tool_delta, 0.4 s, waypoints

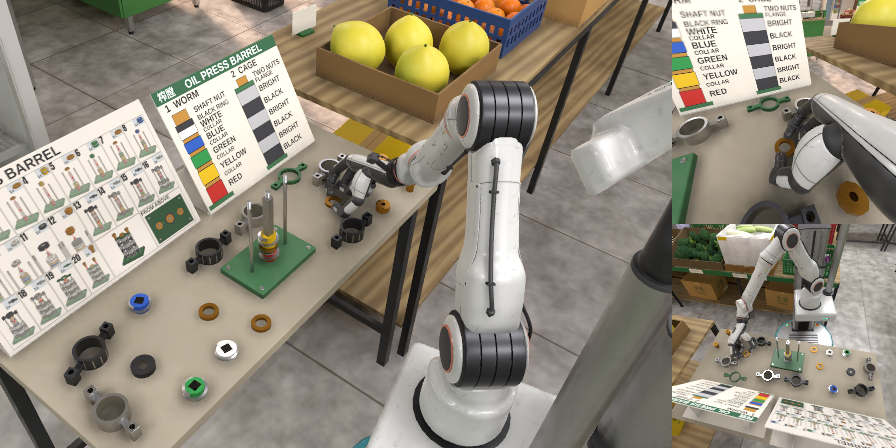R 44 961 1132, -56 81 -16, -28 0 96, 17, tips 25 40 154, 25 93 155, 9 64 90, -15 61 80, -31 59 73. Base. Camera 959, 4 67 74, 100 -6 0

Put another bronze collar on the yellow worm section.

R513498485501500500485t500508497i500492497m500500499r500501499l500500499 B500500500
